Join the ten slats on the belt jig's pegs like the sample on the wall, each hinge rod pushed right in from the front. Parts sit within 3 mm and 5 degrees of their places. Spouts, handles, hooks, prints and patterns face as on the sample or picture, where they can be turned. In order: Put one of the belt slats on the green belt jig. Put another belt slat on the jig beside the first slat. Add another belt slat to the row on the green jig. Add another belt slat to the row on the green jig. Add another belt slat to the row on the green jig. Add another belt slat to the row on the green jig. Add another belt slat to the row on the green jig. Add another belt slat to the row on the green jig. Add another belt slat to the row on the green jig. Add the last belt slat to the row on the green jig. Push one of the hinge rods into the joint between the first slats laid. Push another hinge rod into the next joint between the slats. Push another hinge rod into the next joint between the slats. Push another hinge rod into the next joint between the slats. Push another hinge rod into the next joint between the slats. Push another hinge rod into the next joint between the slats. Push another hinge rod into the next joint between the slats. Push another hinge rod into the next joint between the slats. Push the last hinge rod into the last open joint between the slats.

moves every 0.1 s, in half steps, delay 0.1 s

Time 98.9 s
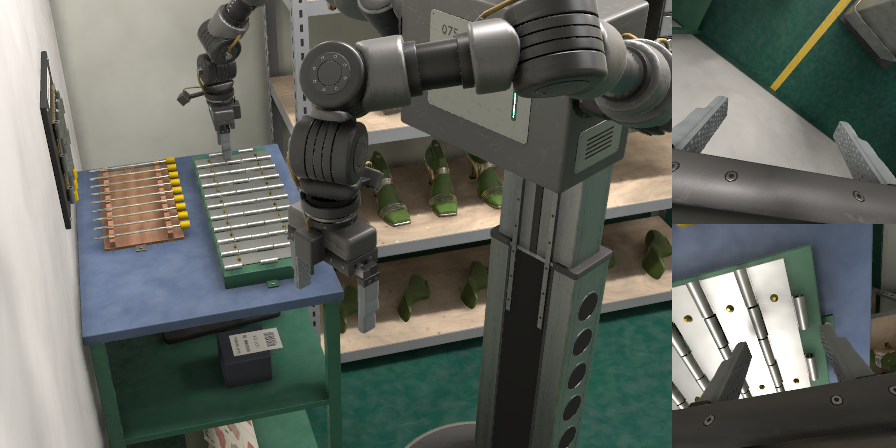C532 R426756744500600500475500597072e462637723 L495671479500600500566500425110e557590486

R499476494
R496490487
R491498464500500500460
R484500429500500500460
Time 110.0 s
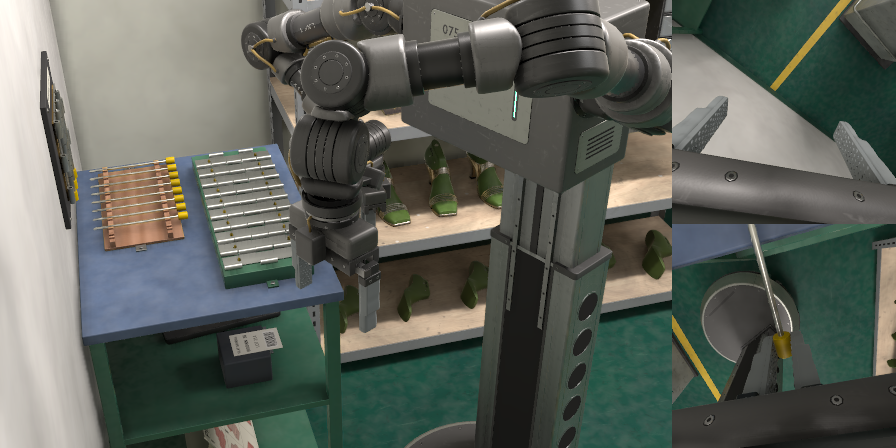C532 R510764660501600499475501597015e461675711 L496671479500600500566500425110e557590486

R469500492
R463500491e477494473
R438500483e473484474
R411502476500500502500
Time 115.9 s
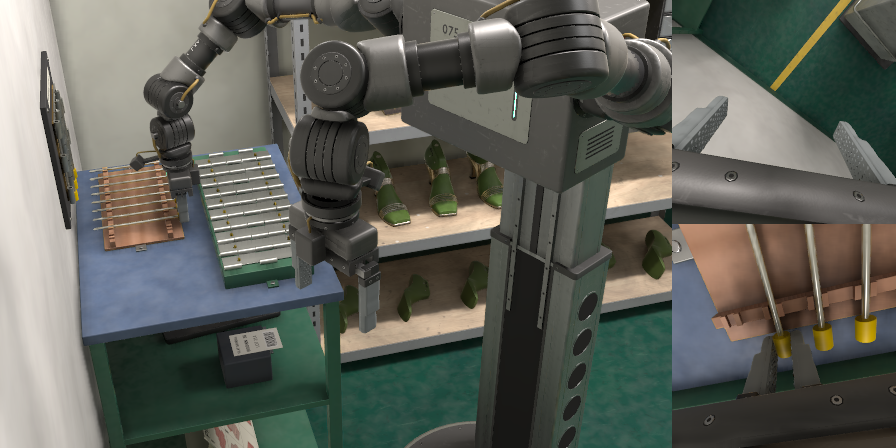C532 R409768685500600500474500597015e447654705 L495671479500600500566500425110e557590485

R504462499
R513450498
R540456496
R573474494
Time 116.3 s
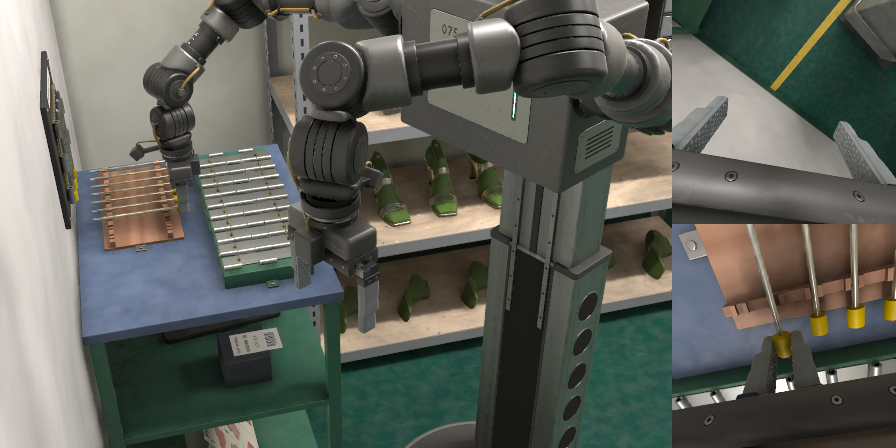C532 R410760685500600500475500597015e449650708 L495671479500600500566500425110e557590486

R609488493
R632496492
R649500489
R651500488
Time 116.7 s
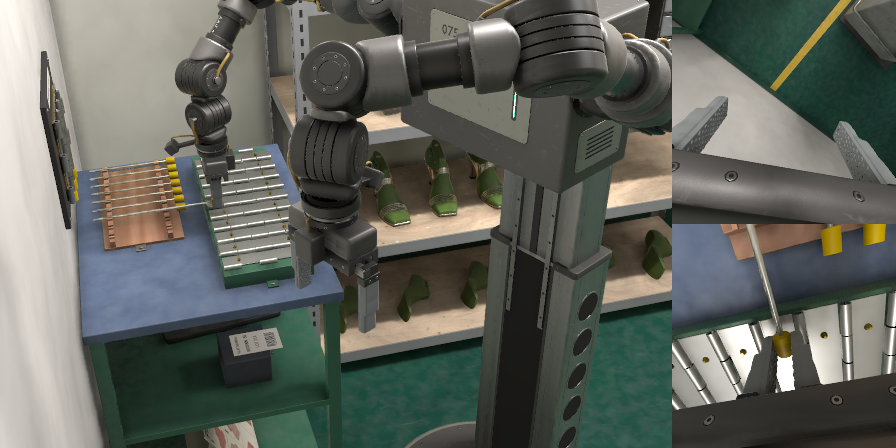C532 R432758683499600500474500597015e454642716 L495671479500600500566500425110e557590486

R651498488
R651500488
R649500487
R651500488
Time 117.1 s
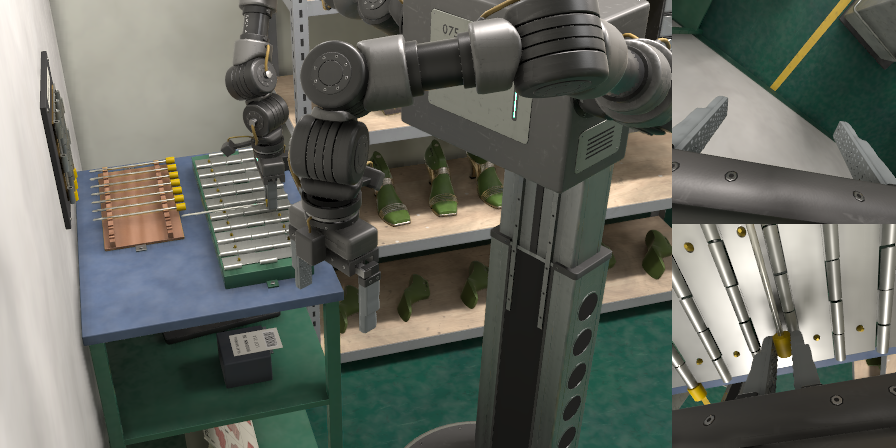C532 R462758681500600500475500597015e458638720 L495671479500600500566500425110e557590486

R649500487
R647500487
R627500489
R598500491
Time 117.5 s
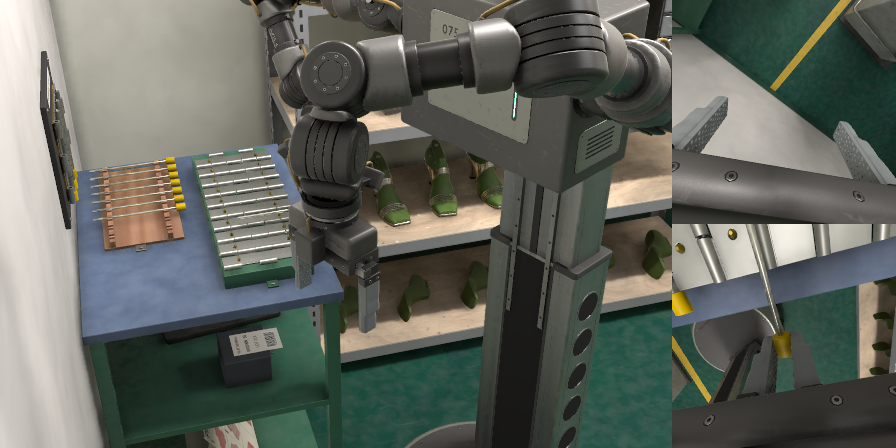C532 R494758679500600500474500597015e459647719 L495671479500600500566500425110e557590486

R585500493
R579500493
R579502493
R575504493
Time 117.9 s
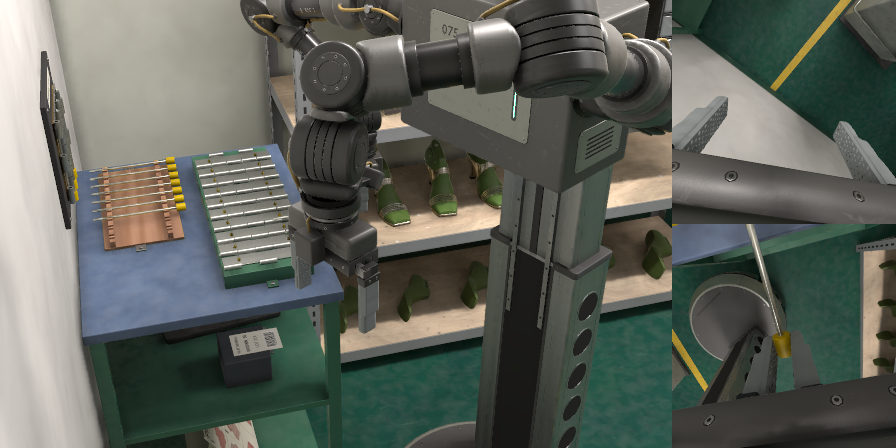C532 R509758677501600500474500597015e462658719 L495671479500600500566500425110e557590485

R570506496
R557520499
R541532500e569552510
R519534496e531526500
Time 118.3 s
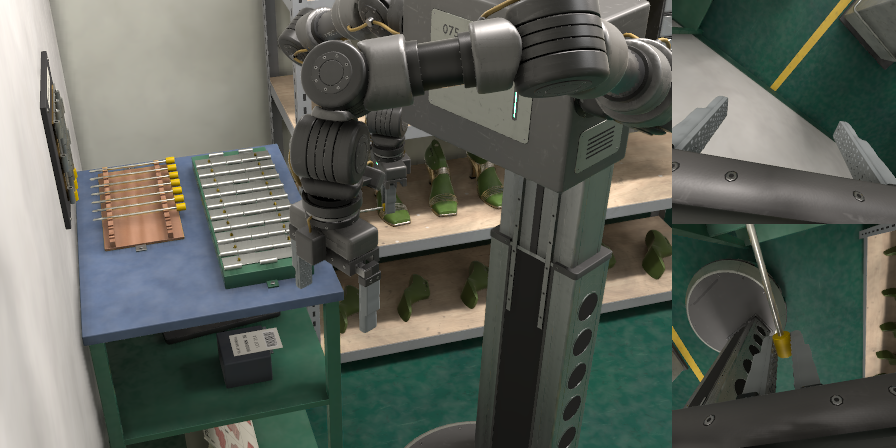C532 R524761677500600500475500597015e483680723 L496671479500600500566500425110e557590485

R505522497
R496510497
R498504500
hold
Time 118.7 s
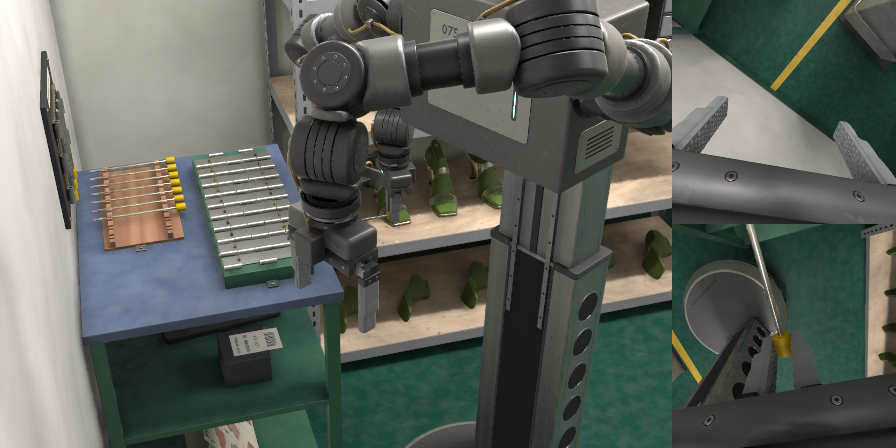C532 R524764677500600500475500597015e483681723 L495671479500600500566500425110e557590486

hold
hold
R496498499
R492498498
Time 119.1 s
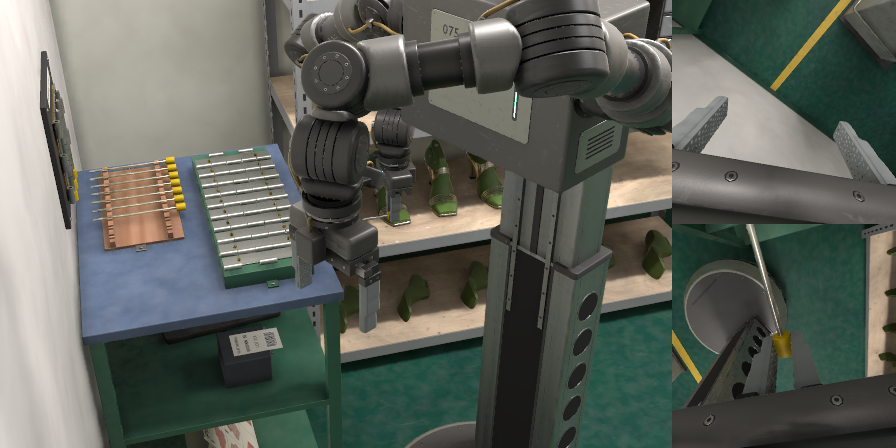C532 R525764677500600500475500597015e483681723 L495671479500600500566500425110e557590486

R487498495
R483500494
R484500497
R488498498
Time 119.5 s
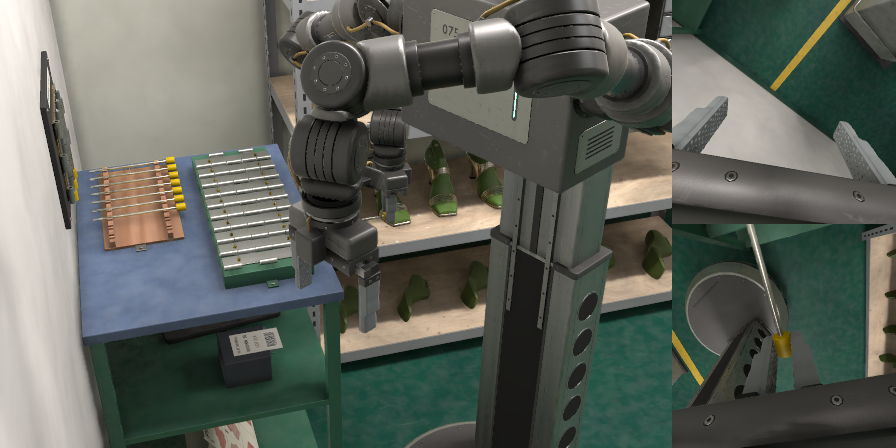C532 R522764676500600500475500597015e479679722 L495671479500600500566500425110e557590485

hold
hold
hold
R492502498
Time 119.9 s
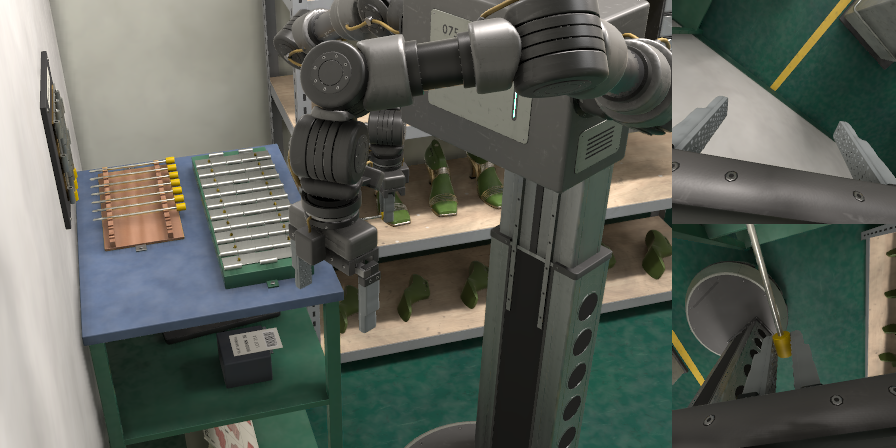C532 R521764676501600500475500597015e478679721 L495671479500600500566500425110e557590486

R482502496
R458502487
R437500479
R421500478
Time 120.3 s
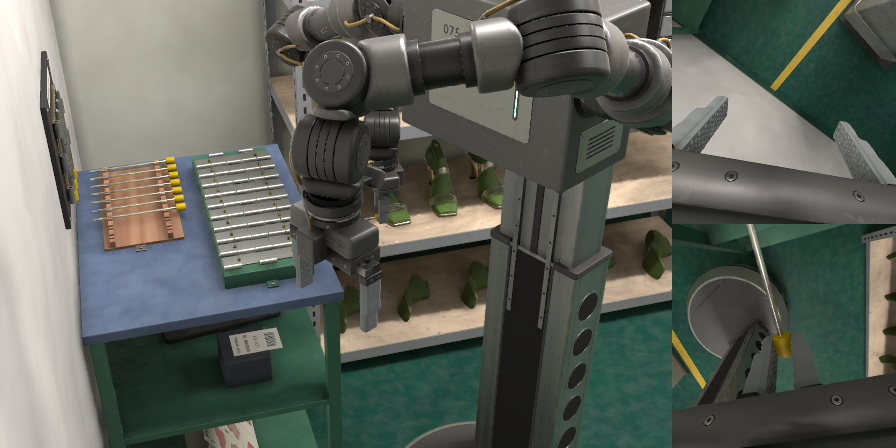C532 R517764674500600500475500597015e473676720 L496671479500600500566500425110e557590486

R416498479
R411498478
R403498476
R395500475
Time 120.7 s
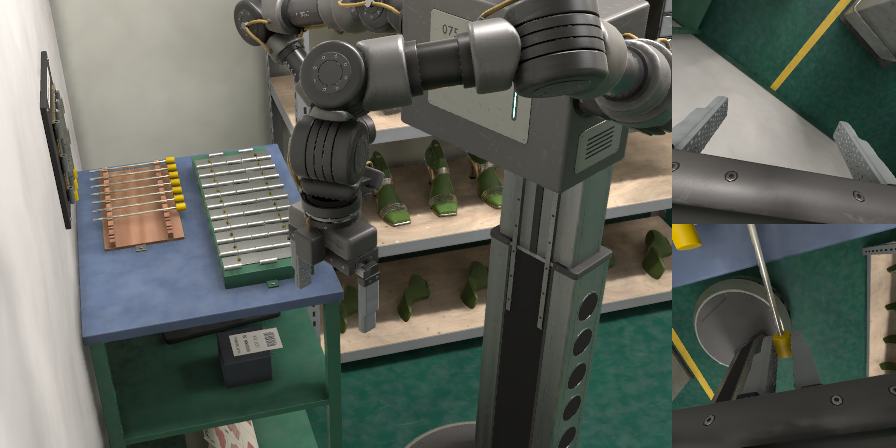C532 R501764670500600499475501597015e458663714 L495671479500600500566500425110e557590486

R395500475
R407500477
R426500481
R447500487
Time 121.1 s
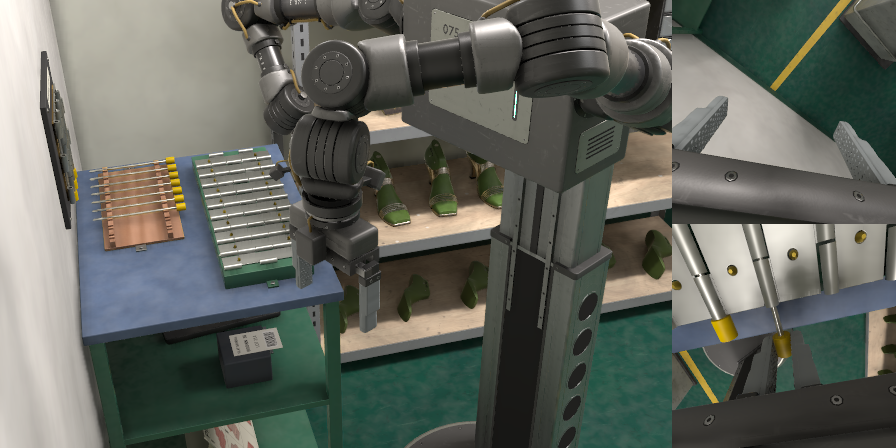C532 R483764666501600500475501597015e453656711 L496671479500600500566500425110e557590486

R469500492
R481500494
hold
hold
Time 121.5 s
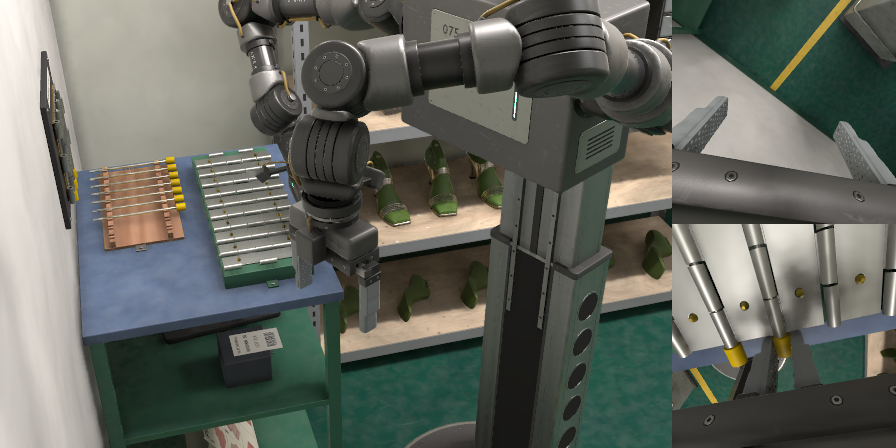C532 R478764664501600500474500597015e451655710 L496671479500600500566500425110e557590485

hold
R496500497500500502510
R498500500500500502512
R500500500
R504500501
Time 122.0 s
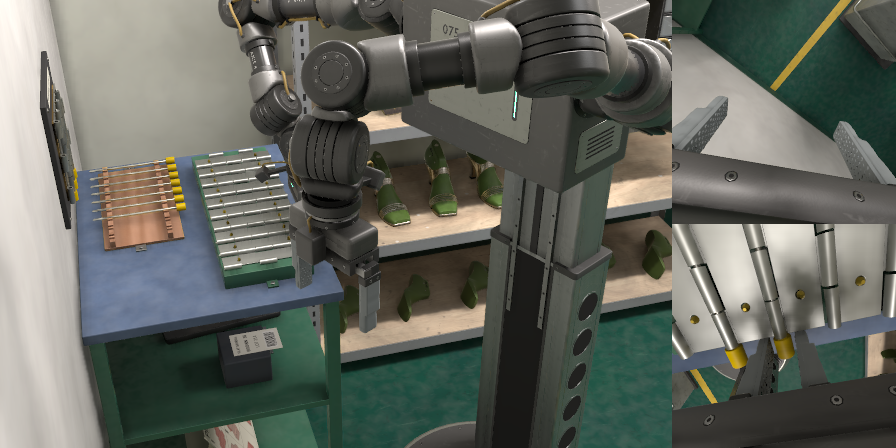C532 R478764664500600500474500597027e451655710 L495671479500600500566500425110e557590485

R506492501
R504484501
R495472503
R480466508
